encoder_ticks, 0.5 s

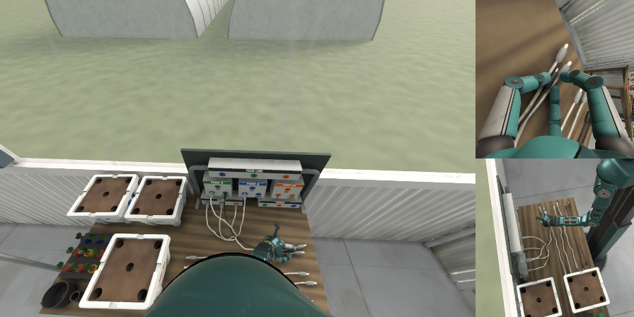R joints 34 -8 72 -18 -21 120, 295 -284 781, -8 -80 -60, -90 -21 39, 19, tips 0 -17 151, 16 9 152, -15 9 152. Torso joints 801. Base. Camera 107 -6 1694, 67 -7 -74, -10 -100 0
2434,1955,2868,1839,1814,3417,19,0,-17,151,16,9,152,-15,9,152,801,0,0,2048

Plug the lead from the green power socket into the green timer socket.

2437,1957,2860,1842,1815,3416,0,0,-3,149,16,9,152,2,-1,144,800,0,0,2048
